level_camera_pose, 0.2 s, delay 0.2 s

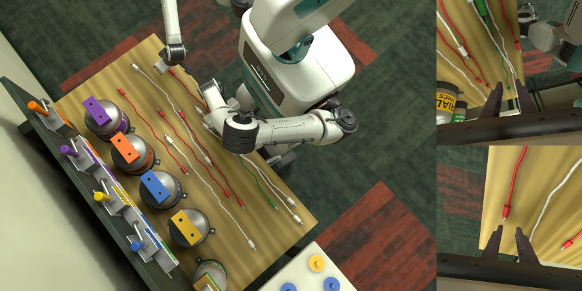R -238 1307 667, -33 90 27, -67 -3 -74, 32. L 72 1204 306, 39 79 -47, 82 -7 57, 32. Base. Camera 1354, 0 97 23, 100 0 0
R441827417467590527433497426032 L518801326539579453582493557032 B500500500

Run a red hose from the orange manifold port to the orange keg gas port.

R448826413464585538427500432032 L525822335549577460565498576032
